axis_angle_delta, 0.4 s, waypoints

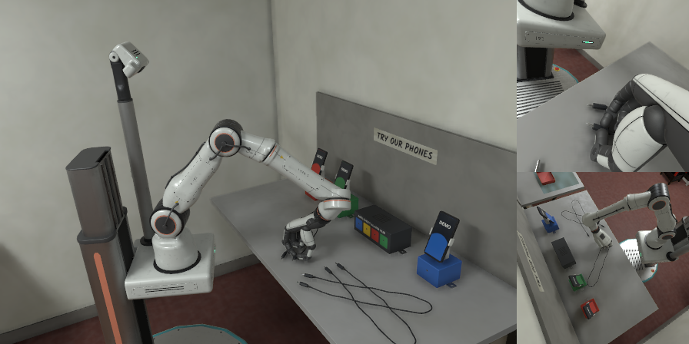R 492 -16 798, -11 -12 -99, -65 76 -1, 0, tips 26 54 153, 26 79 155, 9 61 99, -14 57 88, -30 57 79. Base. Camera 348 -1333 1697, 2 92 -38, 100 -5 -7

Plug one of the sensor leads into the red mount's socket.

position: 0.0 0.0 -0.2; thumb: 0.0 0.7 -0.3; index: 0.2 -0.8 -0.3; middle: 0.0 0.0 -0.7; ring: 0.0 0.1 -0.6; little: 0.0 0.1 -0.4
base: 0.0 0.0 0.0
